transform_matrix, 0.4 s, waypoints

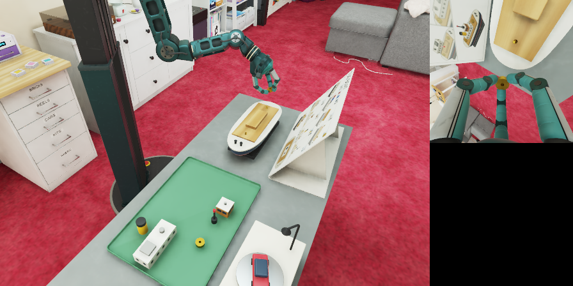R 552 -80 916, 44 -5 -90, -62 71 -34, 20, tips 0 -17 152, 17 10 152, -15 9 152. Base. Camera 225 -1093 1516, 7 75 -66, 100 -9 1
matrix: -0.654 -0.617 0.438 0.552 -0.705 0.707 -0.055 -0.080 -0.276 -0.344 -0.897 0.916; gripper: 0.020; thumb: 0.000 -0.017 0.152; index: 0.017 0.010 0.152; middle: -0.015 0.009 0.152
base: 0.000 0.000 0.000

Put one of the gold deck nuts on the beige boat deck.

matrix: -0.602 -0.790 0.114 0.536 -0.796 0.606 -0.002 -0.129 -0.068 -0.092 -0.993 0.900; gripper: 0.005; thumb: -0.001 -0.006 0.147; index: 0.005 0.007 0.148; middle: -0.001 -0.001 0.144
base: 0.000 0.000 0.001
